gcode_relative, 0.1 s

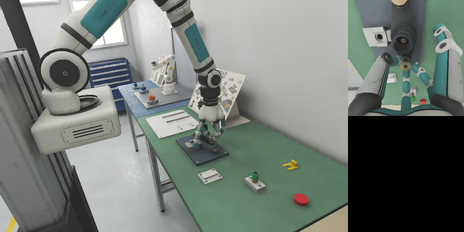R 523 47 74, 0 0 -100, 56 -83 0, 20, tips 0 -19 147, 89 -29 145, 11 13 146, -9 15 146, -89 -29 145. Base. Camera 161 -628 515, 27 88 -40, 94 -33 -11

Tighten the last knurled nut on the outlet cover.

G91 G1 X0.4 Y0.2 Z-0.1 A0.0 B0.0 C-2.4 S4.5
M100 (middle) 0.5 1.3 1.0
M100 (ring) -0.2 -1.7 -0.7
